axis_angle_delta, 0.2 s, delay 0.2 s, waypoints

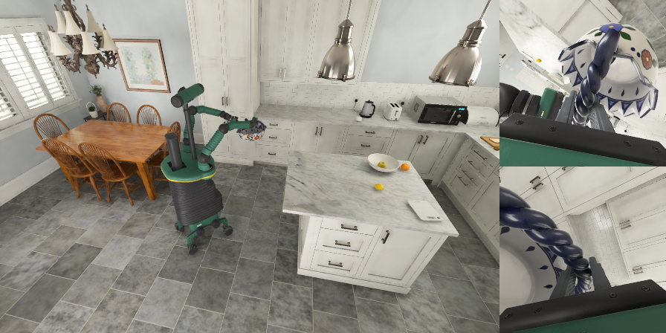R 774 -4 361, 71 66 -26, 29 7 96, 27. L 638 12 334, 69 -56 -47, 45 83 -33, 25. Base. Camera -557 -1870 1355, 46 68 -57, 83 -56 -1

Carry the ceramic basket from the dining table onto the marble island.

right position: -0.3 0.1 0.4; rotation: -0.45 -0.82 0.35 0.7; gripper: 0.0
left position: -0.3 0.0 0.3; rotation: 0.32 -0.92 -0.22 0.4; gripper: 0.0
base: 10.0 -7.9 -7.3
